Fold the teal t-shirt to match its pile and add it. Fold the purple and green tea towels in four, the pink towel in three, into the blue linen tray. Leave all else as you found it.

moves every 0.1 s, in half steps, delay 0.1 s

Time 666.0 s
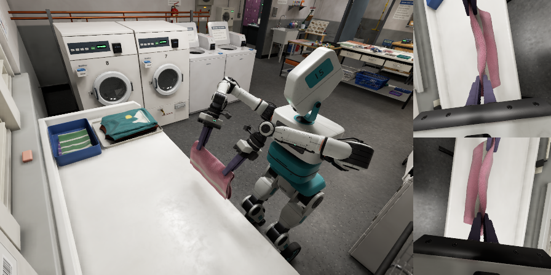C534 R502667463470583453431447451008e538622567 L531667423445583487569553549008e632609392

hold
hold
hold
hold
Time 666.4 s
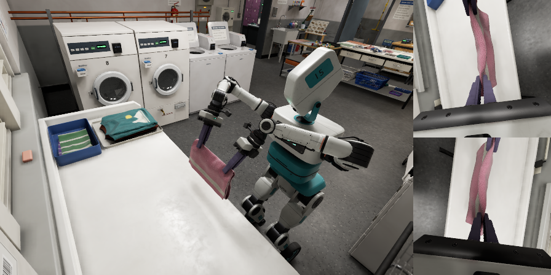C534 R502665463470583453431447451008e538621567 L531665423446583487570553549008e632609393

R500500500
R500494500e502488500 L500494500e500494500
R500478500e502474500 L500480500e500478500
R500462500e500462500 L500462500e500464500
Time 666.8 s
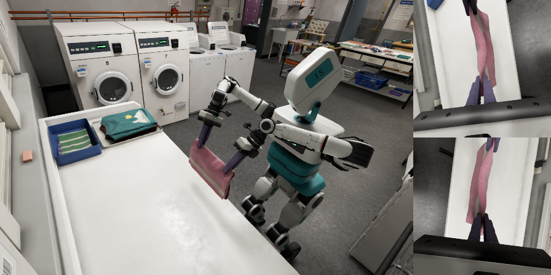C534 R502665463470583453431447451008e539620567 L531665423446583487570553549008e632608393

R500454500e500456498 L500452500e500456500
R500454500e500454498 L500452500e502456500
R500458500e500458500 L500458500e500458500
R500470500e500466502 L500472500e500466498
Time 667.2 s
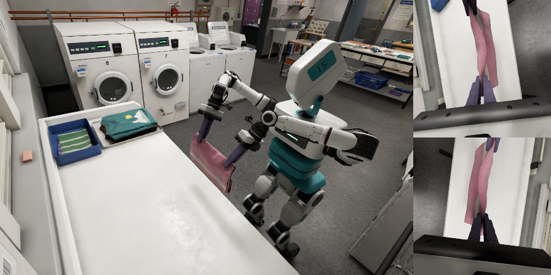C534 R502655463470583453431447451008e539611567 L531655423446583487570553549008e632599393

L500488500
hold
hold
hold
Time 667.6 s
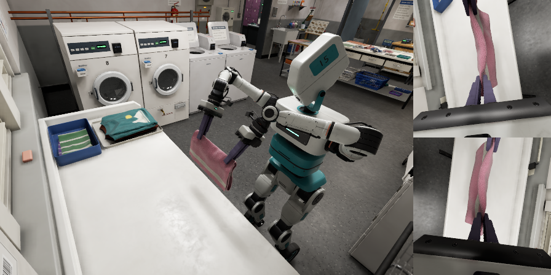C534 R502651463470583453431447451008e539607567 L531651423446583487570553549008e632595393

hold
hold
hold
hold
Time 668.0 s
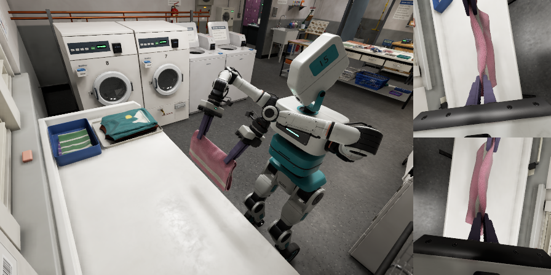C534 R501651463470583453431447451008e539607567 L531651423446583487570553549008e632595393

hold
hold
hold
hold
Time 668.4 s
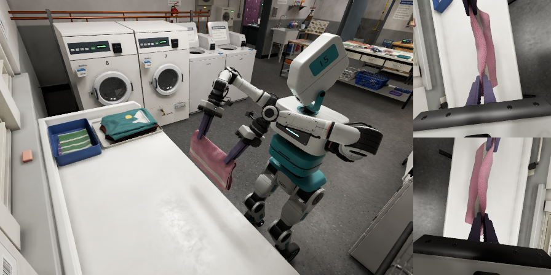C534 R501651463470583453431447451008e539607567 L531651422446583487570553549008e632595393

hold
hold
B501500497
B501500491
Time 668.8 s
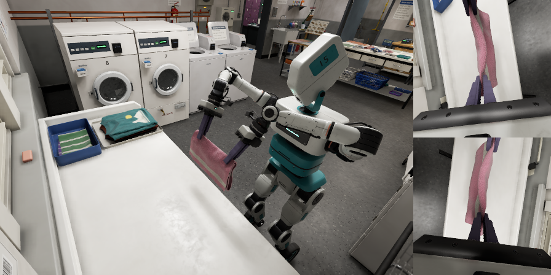C534 R501651463470583453431447451008e539607567 L531651422446583487570553549008e632595393

R500500502 B500500483
B499500476
L501500504 B500500470
B500500463
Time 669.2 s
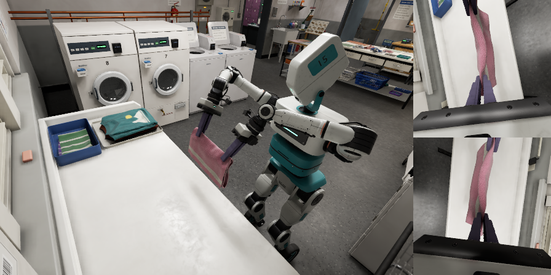C534 R500651468468583454429447453008e542607572 L528651426446583489571553546008e627595393

B500500457
R500500502 L500500502500502500500 B500500451
R501500504500502500500 B500500445
R500500502 B500500439
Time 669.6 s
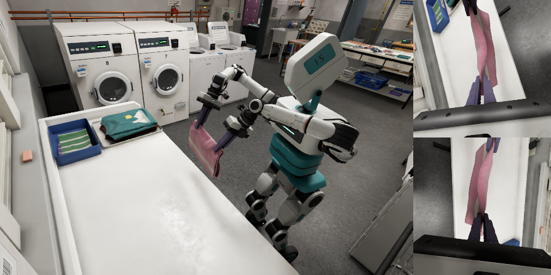C534 R497651489462583459424447463008e552607585 L519652444445583497577553536008e613595397

B500500435
B500500431
L500500502 B500500427
R502500502 B500500423
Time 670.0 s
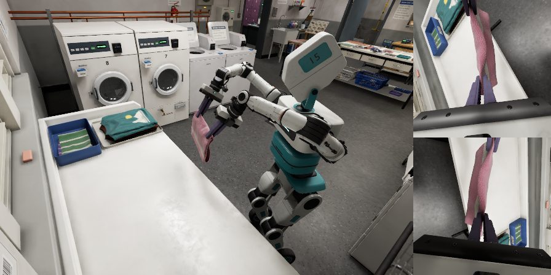C534 R497651519455583467418447479008e570607602 L510652471445583508583553520008e593595406

B500500421
L500498500 B500500419
B500500418
B500500417
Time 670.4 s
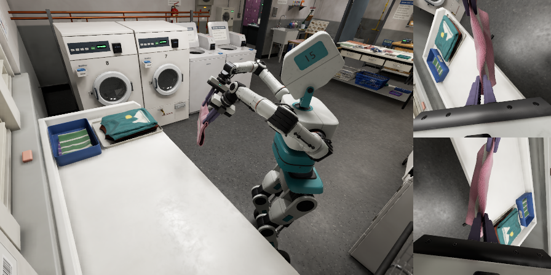C534 R506651554448583479415447499008e596607618 L507652504449583521585553500008e572595422

B500500416
B500500416
B500500418
B500500420
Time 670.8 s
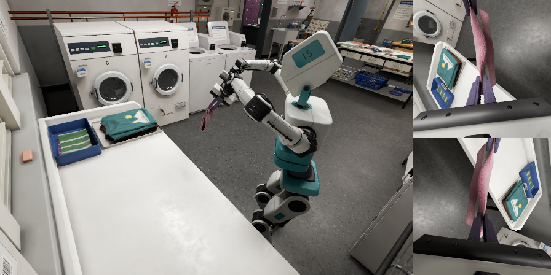C534 R524651588445583493418447521007e627607627 L512652540456583533582553478008e554595443

B500500421
B500500424
B500500428
B500500432
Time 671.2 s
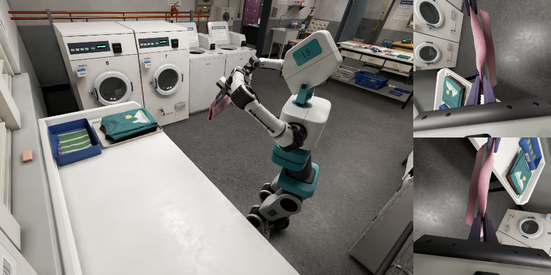C534 R548651615444583506425447540007e658607628 L525652571465583543575553459008e543595467

B500500436
B500500441
B500500446
R498500500 B500500452
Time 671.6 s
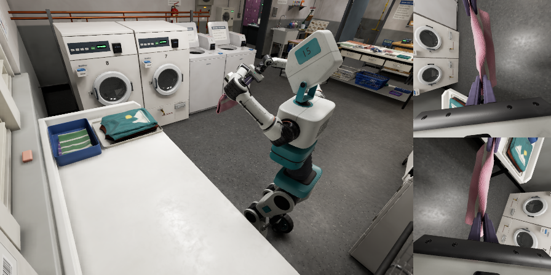C534 R573651632447583517434447554007e683607624 L541651594474583549565553446008e539595488

L498500498 B500500458
B500500464
B500500471
R498498500 B500500478
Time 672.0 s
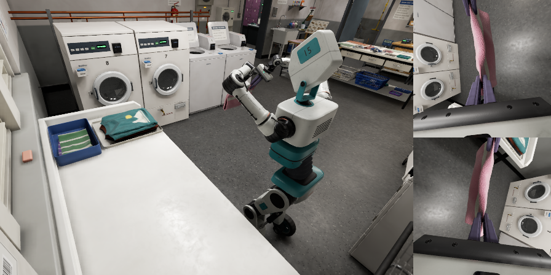C534 R590651641449583524442447562007e698607618 L554651607480583552558553438008e538595503

B500500485
R498500498 L498500498 B500500492
B502500497
B509500500
